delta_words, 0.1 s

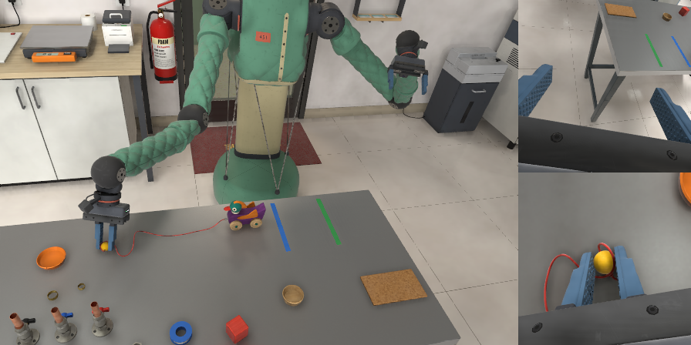R -363 879 693, -5 88 -48, -99 0 11, 23. L 583 625 1260, -11 47 -88, -99 -5 10, 110. Camera 899, 5 64 76, 100 -7 0

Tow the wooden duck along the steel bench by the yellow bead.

R right 1 tipaway 0 open 27 L right 0 tipaway 0
